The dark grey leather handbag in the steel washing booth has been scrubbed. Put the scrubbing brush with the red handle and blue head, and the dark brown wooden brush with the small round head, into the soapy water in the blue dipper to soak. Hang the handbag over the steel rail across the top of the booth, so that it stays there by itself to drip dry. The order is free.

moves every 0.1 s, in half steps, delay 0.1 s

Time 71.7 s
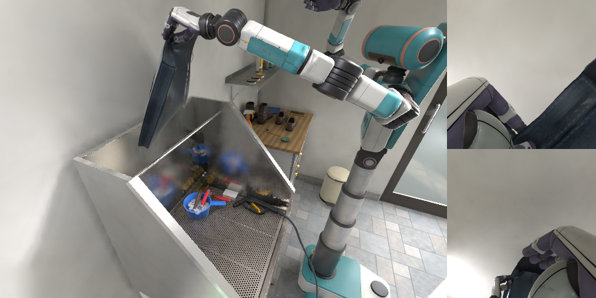C532 R603486525450486414413507549093t515490622i521603619m504605623r487605619l472601598e665560595 L460518446427558536552581474000t514463621i518446621m502450624r488454619l472450606e579542402

hold
hold
hold
hold
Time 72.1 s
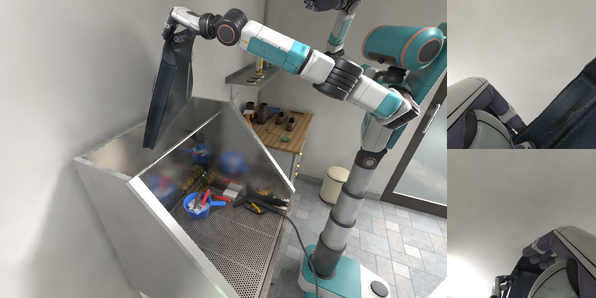C532 R603486525450486414413507549093t515490622i521603619m504605623r487605619l472601598e665560595 L460518445427558536552581474000t514463621i518446621m502450624r488454619l472450606e579542402

hold
hold
hold
hold
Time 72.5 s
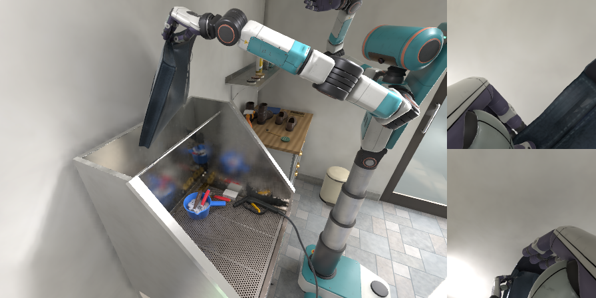C532 R603486525450486414413507549093t515490622i521603619m504605623r487605619l472601598e665560595 L460518445427558536552581474000t514463621i518446621m502450624r488454619l472450606e579542402

hold
hold
hold
hold
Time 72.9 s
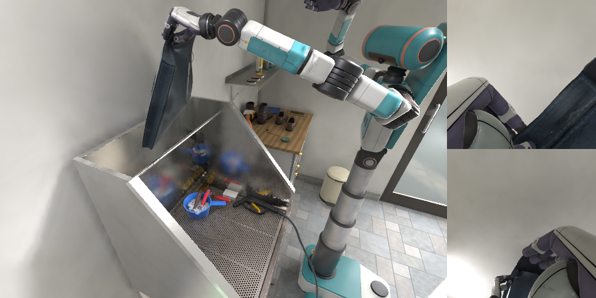C532 R603486525450486414413507549093t515490622i521603619m504605623r487605619l472601598e665560595 L460518445427558536552581474000t514463621i518446621m502450624r488454619l472450606e579542402

hold
hold
hold
hold
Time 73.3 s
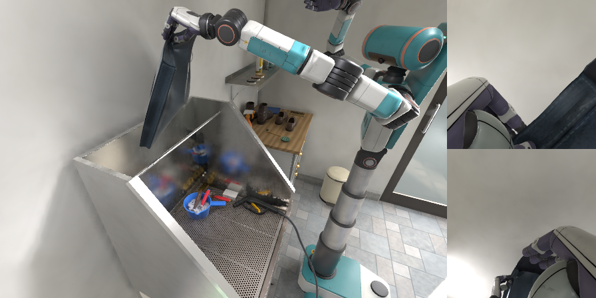C532 R603486525450486414413507549093t515490622i521603619m504605623r487605619l472601598e665560595 L460518445427558536552581474000t514463621i518446621m502450624r488454619l472450606e579542402

L514502495499500498500
L521514491497500495500
L519532488497500495500
L513550491
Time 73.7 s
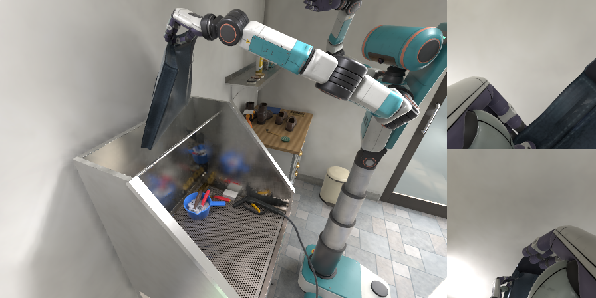C532 R603486525450486414413507549093t515490622i521603619m504605623r487605619l472601598e665560595 L462521444429561535554579473000t514463621i518446621m502450624r488454619l472450606e581541397

L509560496499500498500
L509564498499502496500
L514566495499502496500
L519572490497500497500
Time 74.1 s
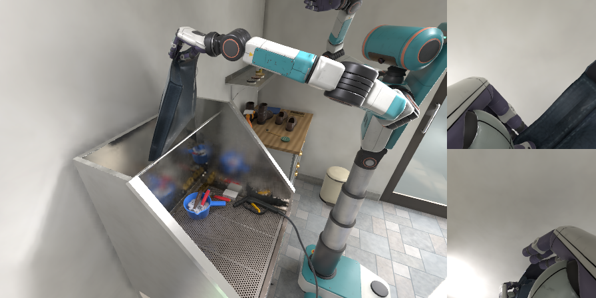C532 R603486525450486414413507549093t515490622i521603619m504605623r487605619l472601598e665560595 L464535443431563535557577472000t514463621i518446621m502450624r488454619l472450606e584544389

L524572487497500497500
L526576488497500495500
L528580488498500493500
L530580489498500493500e524454502
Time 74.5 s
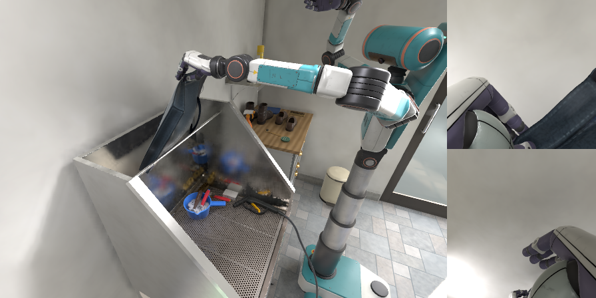C532 R603486525450486414413507549093t515490622i521603619m504605623r487605619l472601598e665560595 L468553441433567533559575470000t514463621i518446621m502450624r488454619l472450606e589542383

L532578488e522454510
L536576480t506468483e519466505
L542574474501498504500e518480494
L549568471504500509500e518496480
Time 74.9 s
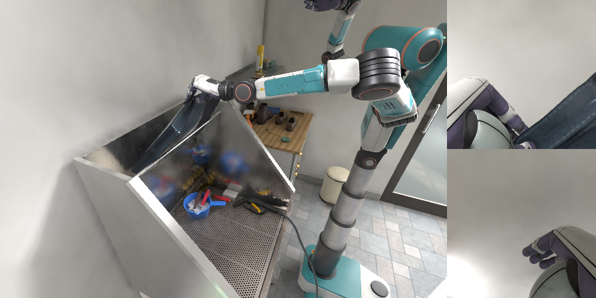C532 R603486525450486414413507549093t515490622i521603619m504605623r487605619l472601598e665560595 L475571438434568533560574469000t514463621i518446621m502450625r487451620l472450606e594534384

L555564469509500515500e520514464
L560564468512498519500e519534451
L557568469513498524500e512556445
L553572472514500526500e501576449
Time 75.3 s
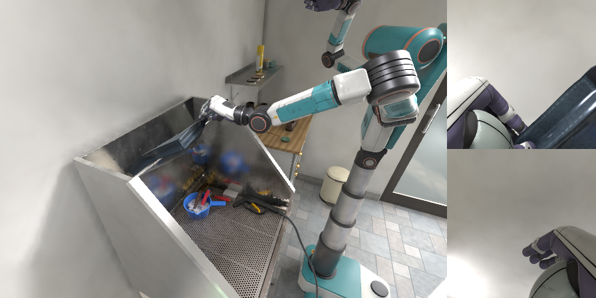C532 R603486525450486414413507549093t515490622i521603619m504605623r487605619l472601598e665561595 L487585432426557536550582474000t514463621i518446621m501449625r487450620l472450606e597541374

L543578478517502529500e490592458
L533576484517500531500e479596476
L524566486515500529500e474580496
L517556490514500526500
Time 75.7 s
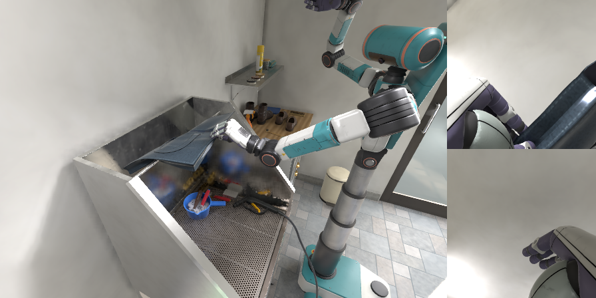C532 R603486525450486414413507549093t515490622i521603619m504605623r487605619l472601598e665560595 L495600428416534541530594484000t514463621i518446621m501449625r487450620l473450606e594560368

L512550495514500524500
L509546496513500522500e454538544
L504542499511500515500e443512570
L504528501507500512500e438492591
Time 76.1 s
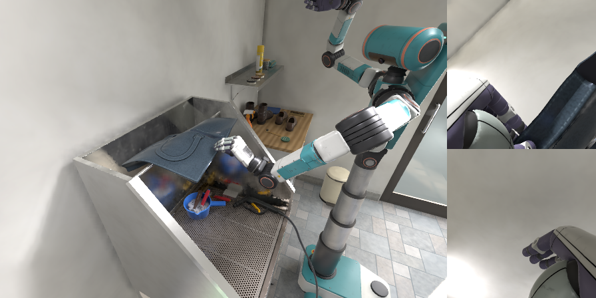C532 R603486525450486414413507549093t515490622i521603619m504605623r487605619l472601598e665560595 L497611426412515544514599493000t514463621i518446621m501449625r487452620l473450606e584567378

L504510501504500509500e452480585
L504498501e470478562
Le485486533
hold
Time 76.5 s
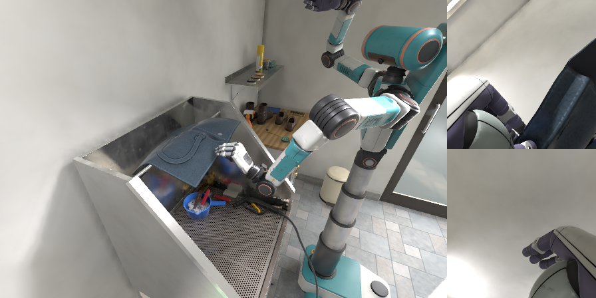C532 R603486525450486414413507549093t515490622i521603619m504605623r487605619l472601598e665560595 L497613427411510545509600495000t515463621i518446621m501449625r488453619l472450606e576564392

L500498498
hold
hold
hold
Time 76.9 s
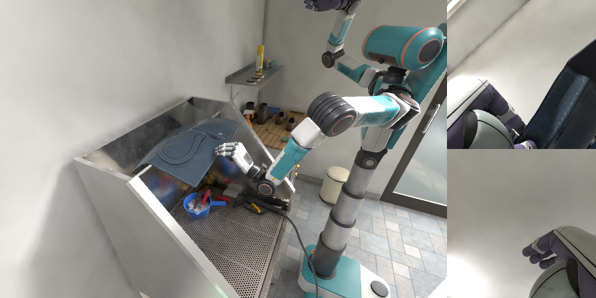C532 R603486525450486414413507549093t515490622i521603619m504605623r487605619l472601598e665560595 L497613426411510545509600495000t515463621i518446621m501449625r488453619l472450606e576563392

hold
hold
hold
hold
hold
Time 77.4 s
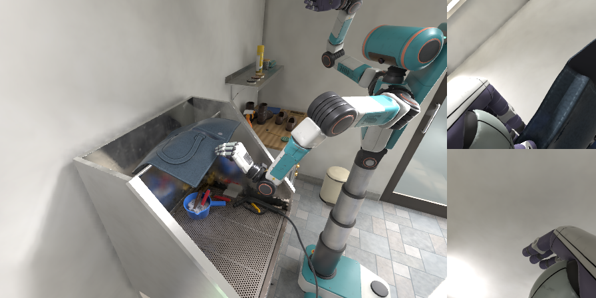C532 R603486525450486414413507549093t515490622i521603619m504605623r487605619l472601598e665560595 L497613426411510545509600495000t515463621i518446621m501449625r488453619l472450606e576563392

hold
L507498498
L510498494e509502482
L512500493e510508476
L512498493e510506478
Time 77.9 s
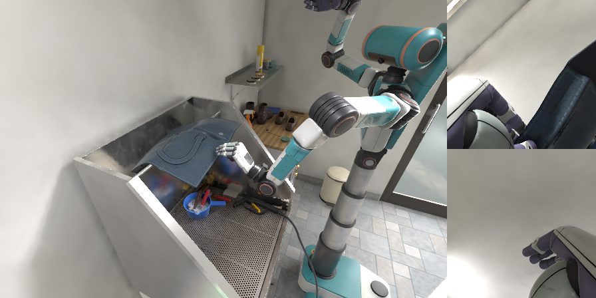C532 R603486525450486414413507549093t515490622i521603619m504605623r487605619l472601598e665561595 L499613426411510545509599495000t515463621i518446621m501449625r488453619l472450606e578564389

L509496496
hold
hold
hold
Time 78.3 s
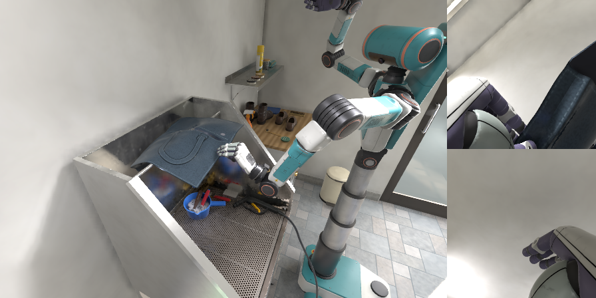C532 R603486525450486414413507549093t515490622i521603619m504605623r487605619l472601598e665560595 L499613425411510545509600495000t515463621i518446621m501449625r488453619l472450606e578564387

hold
hold
hold
hold
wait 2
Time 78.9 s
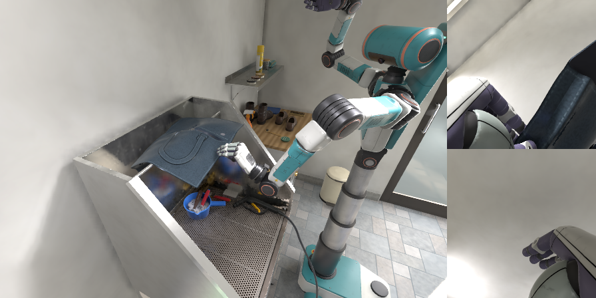C532 R603486525450486414413507549093t515490622i521603619m504605623r487605619l472601598e665560595 L499613425411510545509600495000t515463621i518446621m501449625r488453619l472450606e578564387

L504500499t505469484m504513493
Lt503482492i502503499m502501497r499493501l498492502
Lt500508501i502481503m501480500r497468504l496474502
Lt500529502i502470503m502464499r499460501l499464499
Lt499534501i502472501m501462499r500464499l502468496
L500498500t499530500i502477499m502479498r502483497
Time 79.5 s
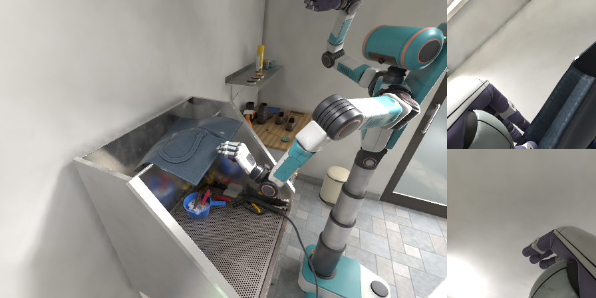C532 R603486525450486414413507549093t515490622i521603619m504605623r487605619l472601598e665560595 L500613425411510545509600495037t515477623i520425624m502424625r485421622l470422607e578564387

Lt499513498i501489499m501492498r502493498
Lt500503499i500496499r501498499
Lt501498499
hold
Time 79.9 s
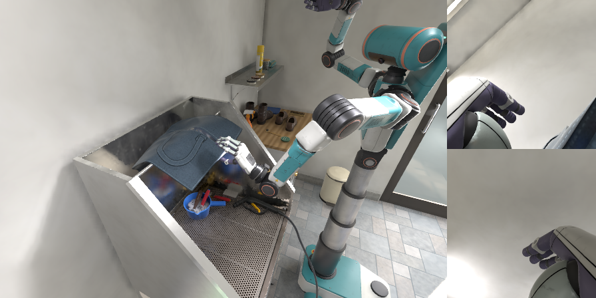C532 R603486525450486414413507549093t515490622i521603619m504605623r487605619l472601598e665560595 L500613425411510545509600495072t515496622i521410623m504410623r487410620l472410604e578564387

Lt500499500
hold
hold
hold
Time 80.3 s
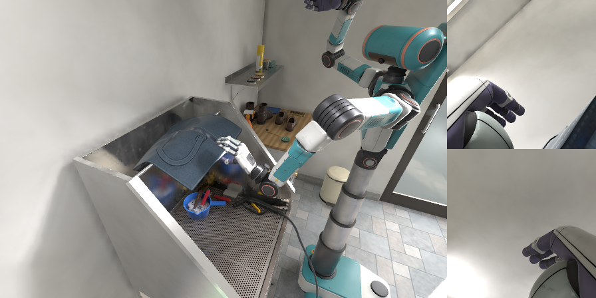C532 R603486525450486414413507549093t515490622i521603619m504605623r487605619l472601598e665560595 L500613425411510545509600495070t515495622i521410622m504410623r487409620l472410604e578564387

hold
L500500500
hold
hold
